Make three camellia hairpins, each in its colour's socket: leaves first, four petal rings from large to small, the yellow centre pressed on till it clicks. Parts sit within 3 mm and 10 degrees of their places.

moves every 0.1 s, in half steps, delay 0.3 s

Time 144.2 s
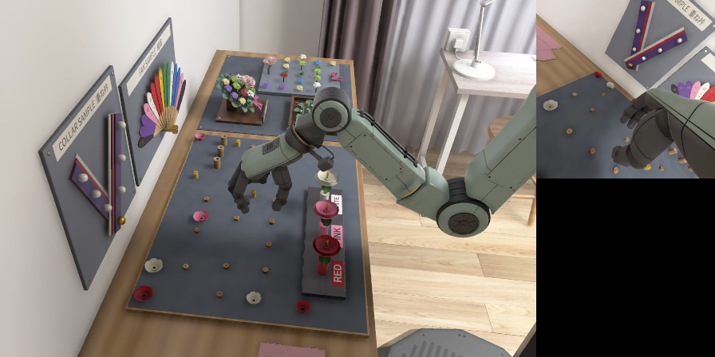C539 R502675434498600500400498501047t520523649i531589650m508589650r487549579e607663424

R420522443500498503500
R420522443
R422522444
R422522444
R422522444
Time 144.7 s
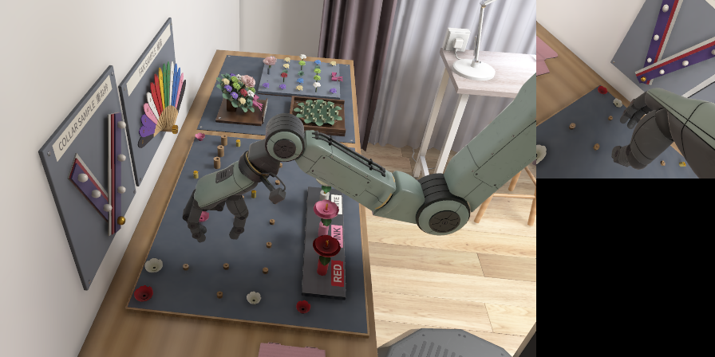C539 R480681418498600500400498500047t520523649i531589650m508589650r487549579e592658420

R423520446
R428518449
R441516460
R456512469500498503500
R471508482
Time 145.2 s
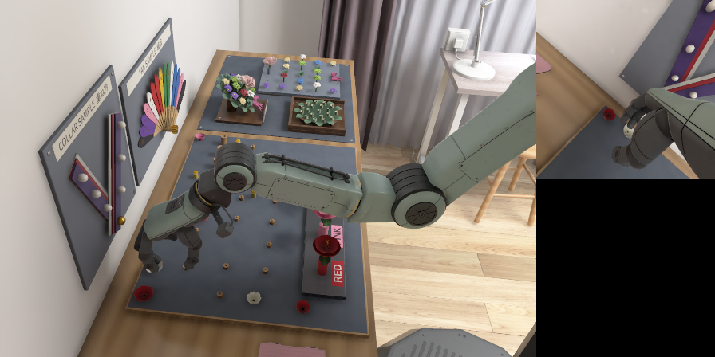C539 R458687402498600500400498499047t520523649i531589650m508589650r487549579e576647413

R483504491
R492502496
hold
R501502502
hold
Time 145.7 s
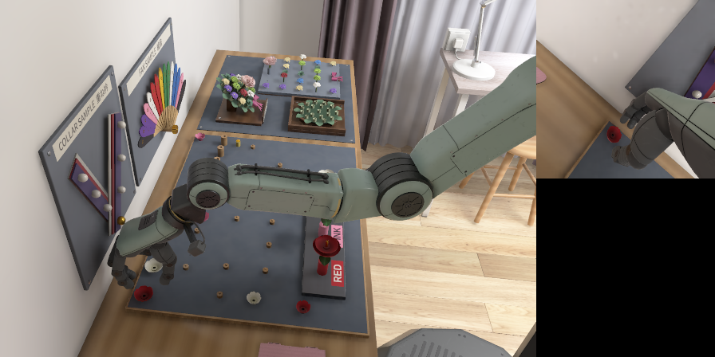C539 R449689395498600500400497499047t520523649i531589650m508589650r487549579e566639410

hold
hold
R494508492500508500500
R487516487500516500500
R490524490
R495528494
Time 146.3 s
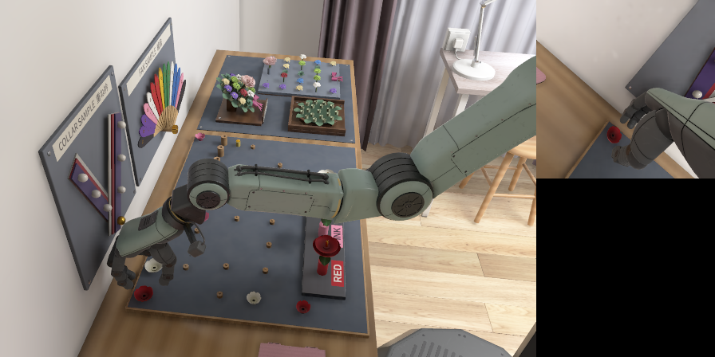C539 R449689395497600500400497499047t520523649i531589650m508589650r487549579e566639410

R500526497
R500518500
hold
hold
hold
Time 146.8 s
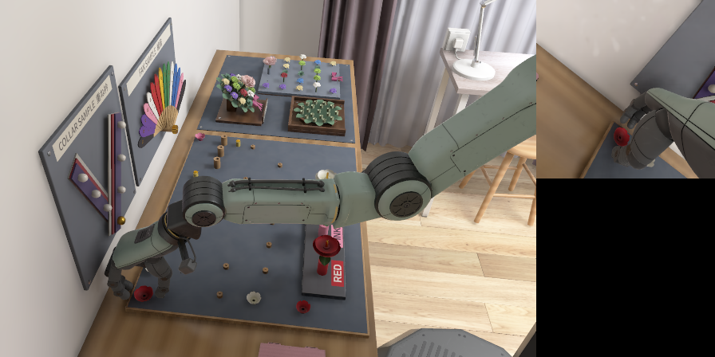C539 R447696393497600500400497506047t520523649i531589650m508589650r487549579e564636407

hold
Rt500503500i500497500m500496500
Rt500507500i500493500m500493500
Rt500510500i500490500m500490500
Rt500511500i500489500
Rt500501500i500495500m500499500
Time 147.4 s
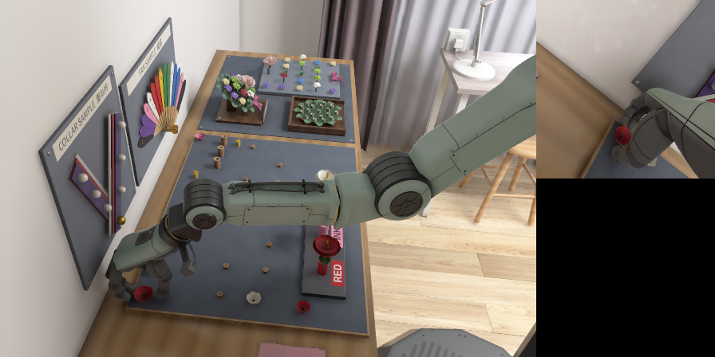C539 R447697393497600500400497506044t520524649i531587650m508587650r487549579e564636407

Rt500502499i499499499m500498499
Rt501506498i499499499m500497498r500500497
hold
Rt501508498i500497499m500496499r500500496
Rt500507499i500496499r500500497
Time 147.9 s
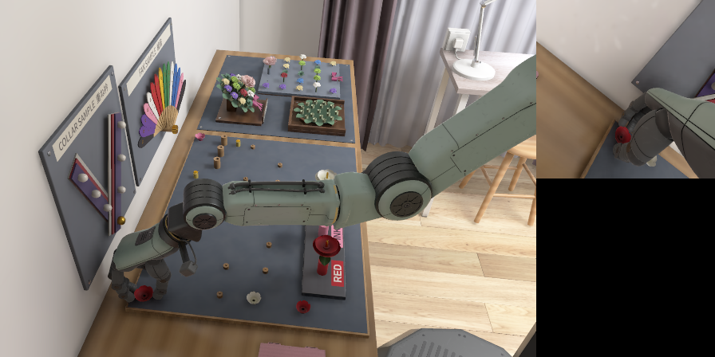C539 R447697393497600500400497506033t519528649i531581650m508581650r487549579e564636407

Rr500500497
Rr500500497
Rr500501497
R506492501
R515476503r500501498
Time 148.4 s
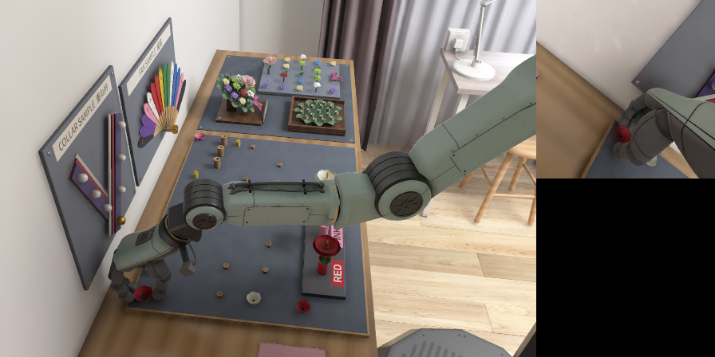C539 R447697393497600500400497506032t520529649i531581650m508581650r487549574e564636407

R532466506
R550466509r500501498
R563472512
R571472513
R579472514
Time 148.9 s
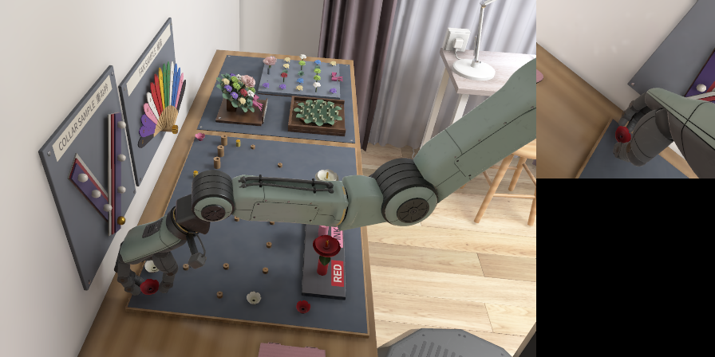C539 R452691394497600500400497506032t520529649i531580650m508581650r487550570e568640408

R588472515
R592470517
R592470517500498497500
R592470517t501505499
R595470518m500497499
